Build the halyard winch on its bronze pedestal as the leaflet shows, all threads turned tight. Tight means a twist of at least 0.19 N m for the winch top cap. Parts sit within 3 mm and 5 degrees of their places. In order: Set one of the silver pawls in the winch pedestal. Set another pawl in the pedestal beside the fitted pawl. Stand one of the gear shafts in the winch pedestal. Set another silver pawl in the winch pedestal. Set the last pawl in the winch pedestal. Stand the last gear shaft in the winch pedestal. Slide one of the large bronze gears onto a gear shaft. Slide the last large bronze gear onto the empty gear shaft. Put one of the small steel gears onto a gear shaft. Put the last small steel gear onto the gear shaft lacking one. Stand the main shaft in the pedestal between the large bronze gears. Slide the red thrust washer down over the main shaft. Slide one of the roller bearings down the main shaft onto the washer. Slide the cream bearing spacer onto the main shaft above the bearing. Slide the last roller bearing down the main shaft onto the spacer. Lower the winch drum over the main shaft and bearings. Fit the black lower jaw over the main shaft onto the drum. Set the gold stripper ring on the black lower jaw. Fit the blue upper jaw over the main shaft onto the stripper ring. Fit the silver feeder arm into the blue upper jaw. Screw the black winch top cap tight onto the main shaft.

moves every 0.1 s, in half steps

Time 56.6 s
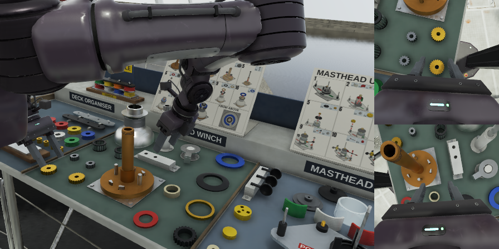C521 R492594443466591525560500580057e529504356 L407616447552583480463500407057e308517451

Le497498498
L501498498500500500500
hold
hold
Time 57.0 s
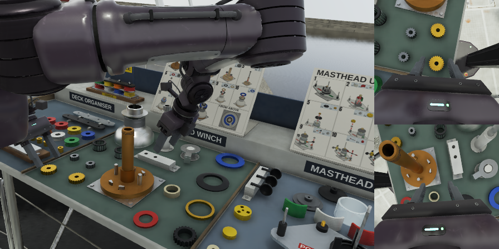C521 R492594443466591525560500580057e529504356 L406616448552583480463500407057e307517450

hold
L499506497
L499514497
L499522497
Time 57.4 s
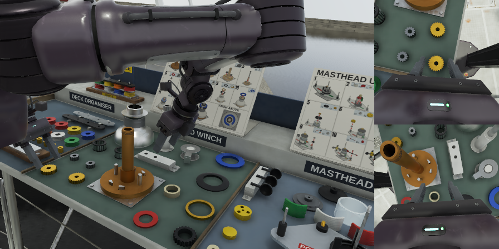C521 R492594443466591525560500580057e529504356 L406617447552583480463500407057e308518451

L499524497
L499522497
L499516497500500500475e509514505
L499508497e505510503
